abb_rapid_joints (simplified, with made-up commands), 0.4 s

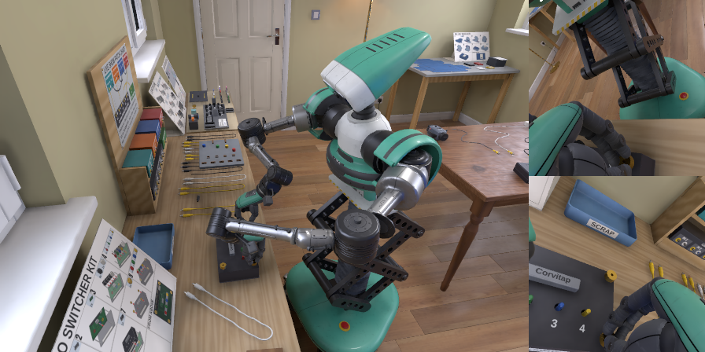R joints 83 25 -88 115 41 -110 116, 453 -29 77, 0 1 -100, 84 -54 -1, 0, tips 15 42 123, 23 55 125, 6 55 124, -10 42 58, -22 41 53. L joints 91 32 -88 73 116 -99 -113, 490 130 78, 1 0 -100, 91 41 1, 4, tips 15 -37 125, 23 -56 126, 6 -55 125, -10 -40 66, -21 -39 59. Torso joints 189. Base. Camera 713 768 805, -31 -78 -54, -93 37 1
T_ROB_R: MoveAbsJ [83.3,24.5,-87.6,115.4,40.8,-110.3,116.3], v10, fine, tool0;
T_ROB_R: g_MoveTo 0.0;
T_ROB_R: Set_thumb [15.4,42.0,123.1];
T_ROB_R: Set_index [23.2,54.8,125.2];
T_ROB_R: Set_middle [6.0,54.8,124.1];
T_ROB_R: Set_ring [-10.0,41.7,58.5];
T_ROB_R: Set_little [-21.7,40.8,53.0];
T_ROB_L: MoveAbsJ [91.2,32.5,-87.8,73.5,116.2,-99.4,-113.3], v10, fine, tool0;
T_ROB_L: g_MoveTo 3.7;
T_ROB_L: Set_thumb [14.8,-36.9,124.7];
T_ROB_L: Set_index [23.3,-56.3,125.7];
T_ROB_L: Set_middle [6.0,-54.9,124.7];
T_ROB_L: Set_ring [-9.6,-40.0,65.8];
T_ROB_L: Set_little [-21.0,-39.3,59.4];
Set_torso [189.4];
Set_base [0.0,0.0,0.0];

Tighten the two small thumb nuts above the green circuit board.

T_ROB_R: MoveAbsJ [87.5,39.5,-90.8,125.8,39.5,-82.3,82.9], v150, fine, tool0;
T_ROB_R: g_MoveTo 4.7;
T_ROB_R: Set_thumb [15.4,37.0,124.2];
T_ROB_R: Set_index [24.2,56.8,125.2];
T_ROB_R: Set_middle [6.0,56.5,124.8];
T_ROB_R: Set_ring [-10.0,39.7,66.5];
T_ROB_R: Set_little [-20.7,38.8,60.0];
T_ROB_L: MoveAbsJ [88.2,46.7,-84.4,88.5,117.3,-77.1,-80.2], v150, fine, tool0;
T_ROB_L: g_MoveTo 8.3;
T_ROB_L: Set_thumb [14.8,-37.3,124.0];
T_ROB_L: Set_index [23.7,-56.1,125.2];
T_ROB_L: Set_middle [6.9,-60.4,127.4];
T_ROB_L: Set_ring [-9.6,-40.0,65.3];
T_ROB_L: Set_little [-20.8,-39.3,59.5];
Set_base [0.1,0.1,0.0];
